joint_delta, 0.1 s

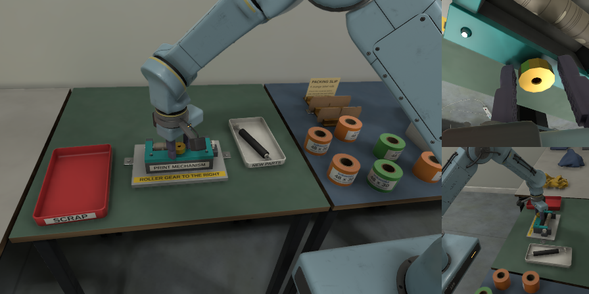R joints -45 45 5 91 -19 51 -3, 439 420 74, 0 0 -100, 67 -75 0, 38. Torso joints 503. Camera -63 432 510, 75 -18 -64, -18 -98 7

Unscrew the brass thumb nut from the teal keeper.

R455509424477575514726500
